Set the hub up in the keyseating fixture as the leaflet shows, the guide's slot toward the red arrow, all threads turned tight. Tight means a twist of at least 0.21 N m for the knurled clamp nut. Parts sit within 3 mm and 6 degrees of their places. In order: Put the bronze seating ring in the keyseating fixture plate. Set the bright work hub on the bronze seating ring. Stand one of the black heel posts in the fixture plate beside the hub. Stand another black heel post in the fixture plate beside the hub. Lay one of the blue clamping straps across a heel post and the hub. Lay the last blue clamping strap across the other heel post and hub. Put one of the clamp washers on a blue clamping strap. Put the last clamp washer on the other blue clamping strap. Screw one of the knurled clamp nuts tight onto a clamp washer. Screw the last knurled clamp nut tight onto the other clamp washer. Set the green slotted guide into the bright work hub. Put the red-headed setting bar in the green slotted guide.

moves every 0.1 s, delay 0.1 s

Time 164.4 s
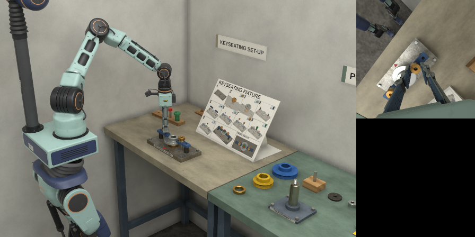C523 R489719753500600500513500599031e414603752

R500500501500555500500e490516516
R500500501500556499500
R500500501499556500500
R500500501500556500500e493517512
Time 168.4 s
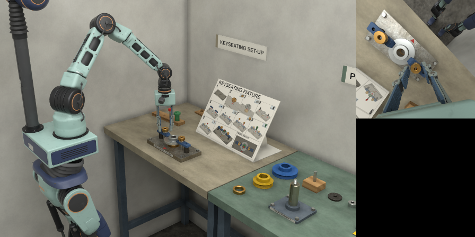C523 R489719753500600500401500489040e424592737

R500500500
R500500500500501500477
hold
hold
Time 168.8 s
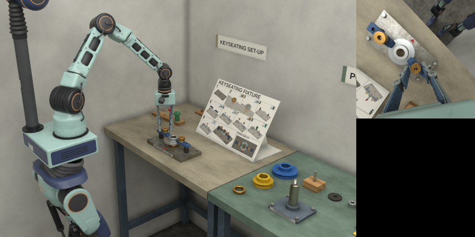C523 R489719753500600500401500490031e424592737

hold
R500500500500504500500
R500500500500524500500e494505510
R500500500500546500500
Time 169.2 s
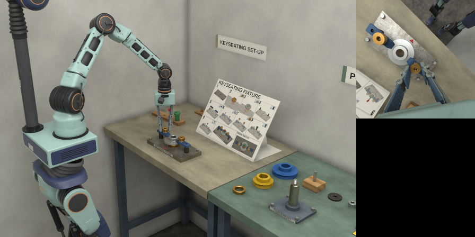C523 R489719753500600500400500505031e423593738

R500500500500557500500
R500500500500559500500e488512519
R500500500499558500500
R500500500499558500500
